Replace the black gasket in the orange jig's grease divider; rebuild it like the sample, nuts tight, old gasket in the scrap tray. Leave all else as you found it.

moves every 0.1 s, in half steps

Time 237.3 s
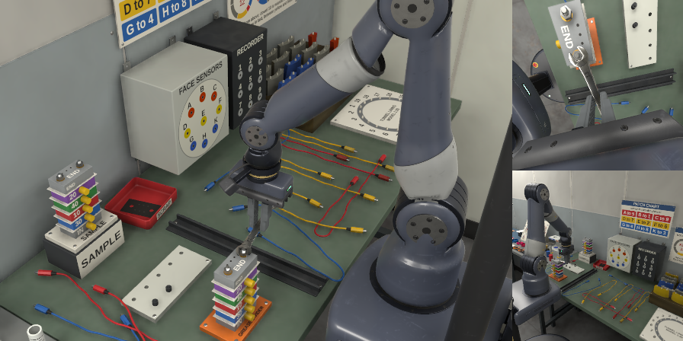C536 R499699469498600501412497548013e552575449

hold
hold
R515500495497498493500
R509500498497486493500
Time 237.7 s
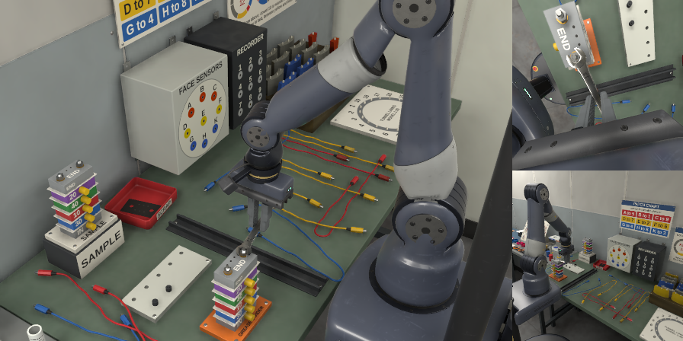C536 R499699469498600502413497548014e553575449

R500500500497482495500
R495500503497482495500
R496500511498488498500
R499498518
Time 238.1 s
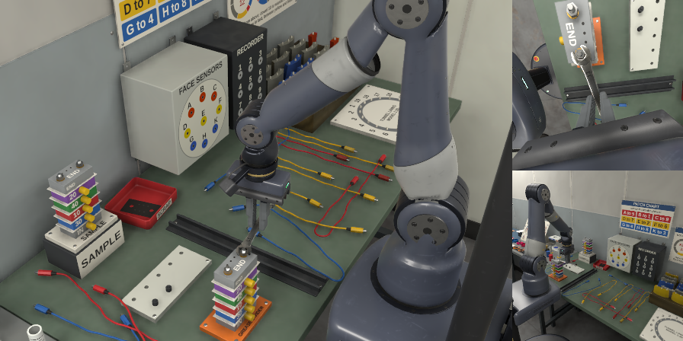C536 R499699470500600500407500537012e550576450

R502498523
R502498521
R502500513
hold
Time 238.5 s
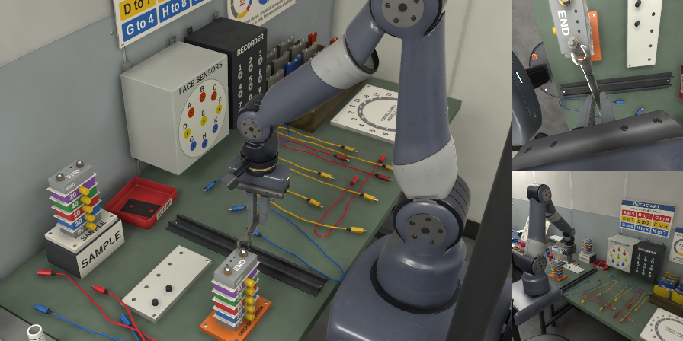C536 R499699473500600500407500536012e550576452

hold
hold
R500484500
R501470504500502500500
R508464520500514500500
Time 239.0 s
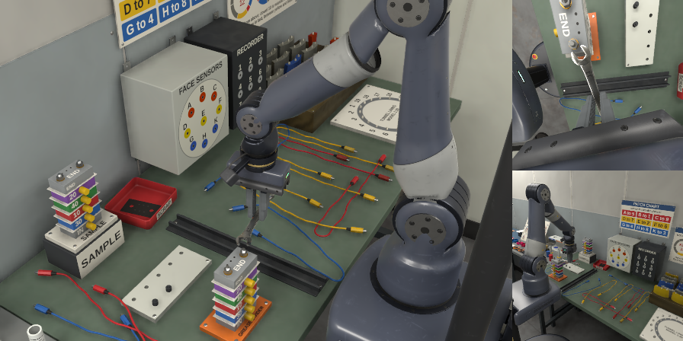C536 R499696474500600500407500537012e552576451

R519466540500530500500
R528478568500550500500
R536494590500566500500
R542500601500574500500
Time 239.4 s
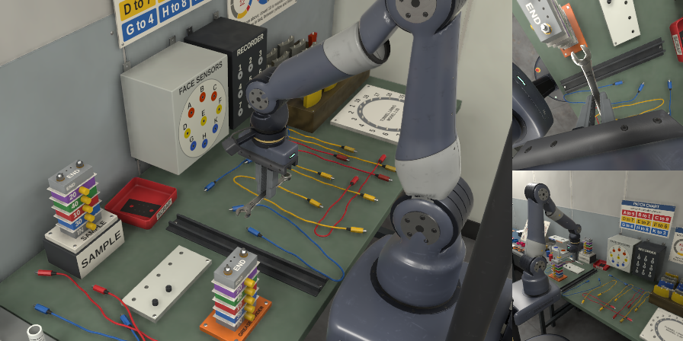C536 R504691487500600499426500567012e556575453

R542500601500576500500
R540500601502574498500
R540500603502576498500
R542500603500576500500
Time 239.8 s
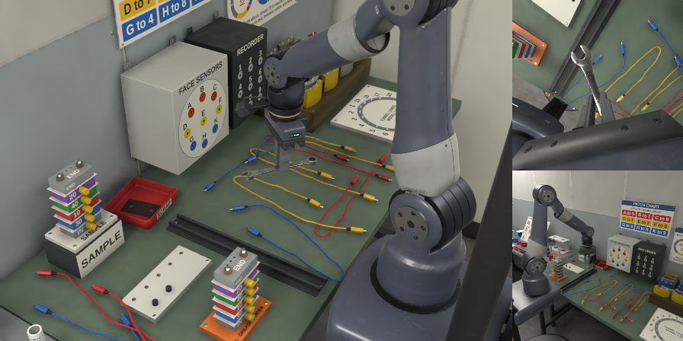C536 R513691510500600500473500596012e555577462

R542500603500576500500
R542500603502576498500
R540500601502576498500
R540498601502572500500
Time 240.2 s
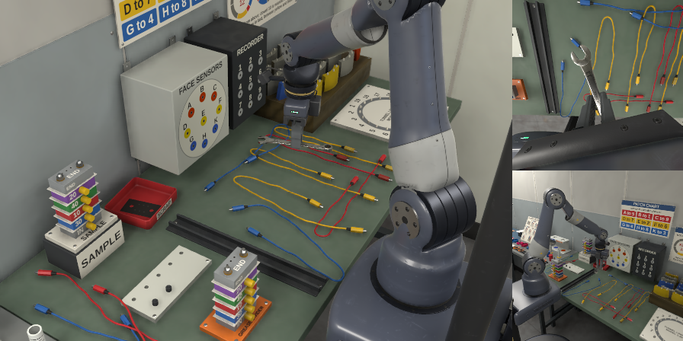C536 R521691532500600500530500595012e554580474

R542500601500566500500
R542500601500542500500
R540500601502518498500
R540498601502506498500
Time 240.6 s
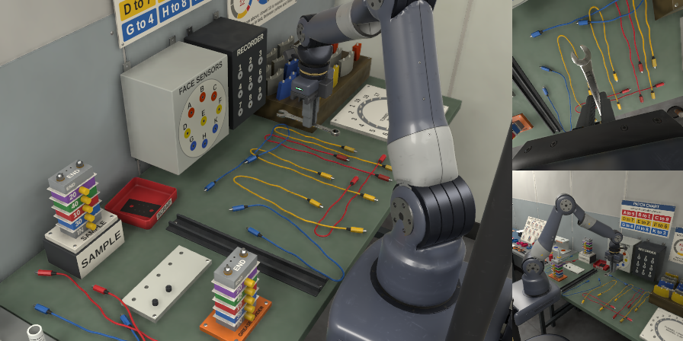C536 R529692551500600499559501581012e555587487

R539504599
R536526588
R529552573
R517578542
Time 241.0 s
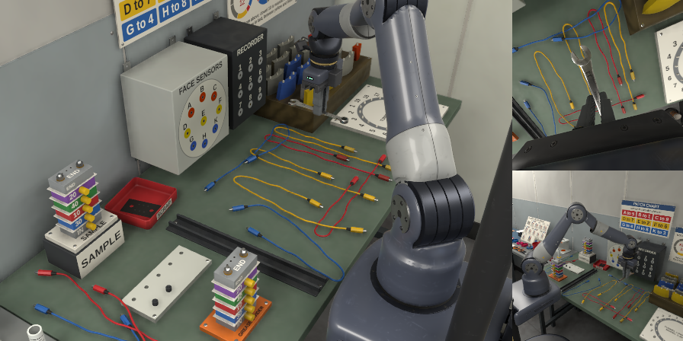C536 R538698574500600499560500580012e556597502

R506598513
R500608500
R498604498
R500596498
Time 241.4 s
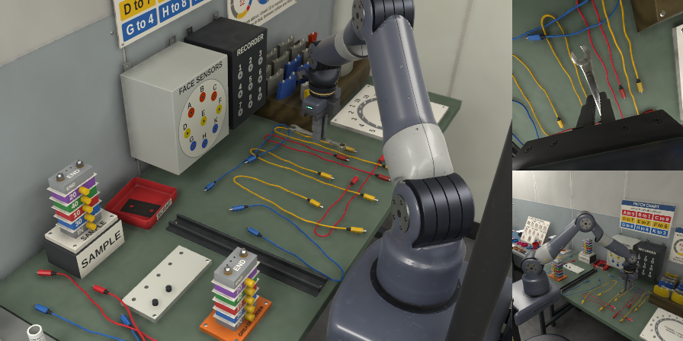C536 R538720575500600500560500580012e554608512

R500586498
R500564498
R500540498
R500524500
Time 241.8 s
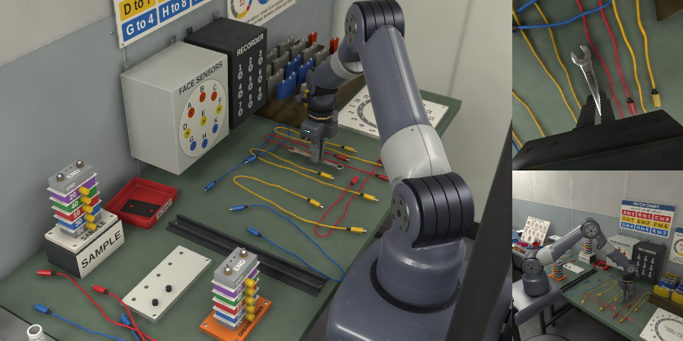C536 R539735575500600500560500580012e553616517

R500520498
hold
R500502498
hold
hold
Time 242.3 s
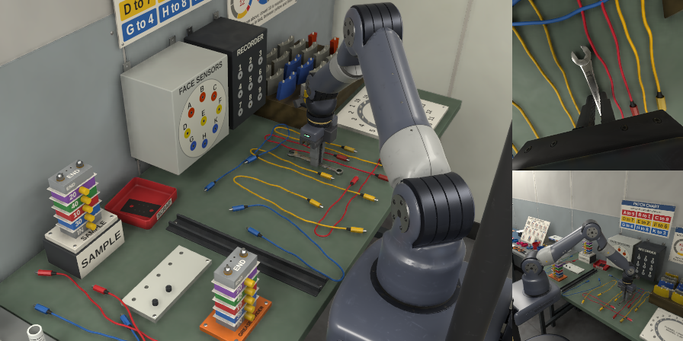C536 R538738575500600500560500580012e552618518

R500500498500500502510
R500500498500500500507
R500500498500500500500
hold
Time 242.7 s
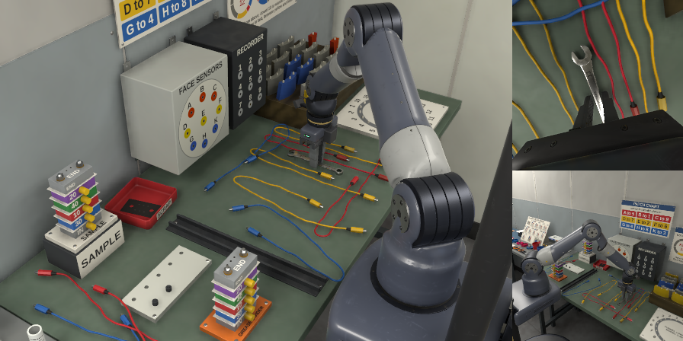C536 R538738575500600500560500580019e552618519

hold
hold
R502492498
R502480498
R500458498
